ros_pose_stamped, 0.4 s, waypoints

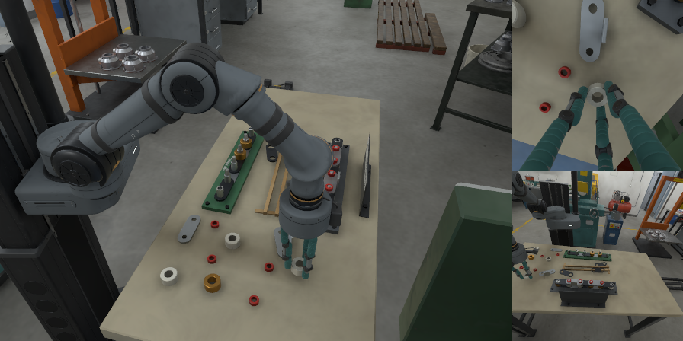R 579 -179 893, 1 0 -100, 58 82 1, 36. Base. Camera 489 -710 1581, -1 78 -62, 100 0 -1
pose: {position: {x: 0.5793, y: -0.1791, z: 0.8928}, orientation: {x: 0.302, y: 0.953, z: 0.003, w: 0.003}}
gripper: {position: 0.0356}
base: {forward: 0.0000, left: 0.0000, turn_left: 0.000}

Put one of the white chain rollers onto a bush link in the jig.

pose: {position: {x: 0.5406, y: -0.0906, z: 0.9436}, orientation: {x: 0.322, y: 0.947, z: 0.001, w: -0.001}}
gripper: {position: 0.0323}
